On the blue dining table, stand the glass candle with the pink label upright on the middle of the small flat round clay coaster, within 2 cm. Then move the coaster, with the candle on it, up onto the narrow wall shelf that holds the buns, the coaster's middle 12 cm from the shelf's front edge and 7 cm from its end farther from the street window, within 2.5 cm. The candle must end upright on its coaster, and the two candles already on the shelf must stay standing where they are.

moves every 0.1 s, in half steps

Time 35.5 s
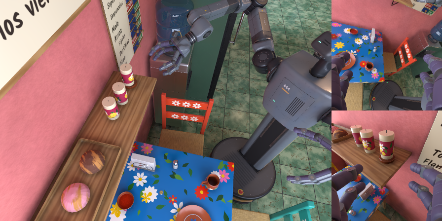C555 R489664443420545461457500590099t522441676i522559676m478560676r478441676e623638537 L617666322435562544530468590151t522588676i522412676m478412676r478588676e726708284

hold
hold
hold
hold
hold
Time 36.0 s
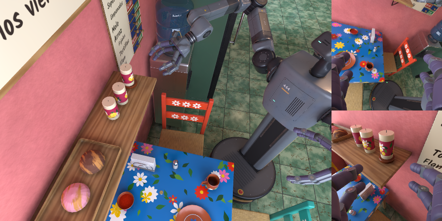C555 R489664443420545461457500590099t522441676i522559676m478560676r478441676e623638537 L616666322435562544530468590151t522588676i522412676m478412676r478588676e726708284

hold
hold
hold
hold
hold
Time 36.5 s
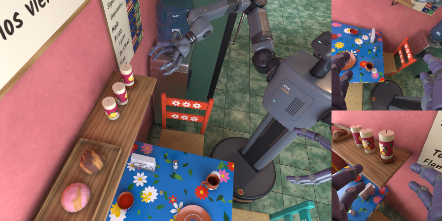C555 R489664443420545461457500590099t522441676i522559676m478560676r478441676e623638537 L616666322435562544530468590151t522588676i522412676m478412676r478588676e726708284

done
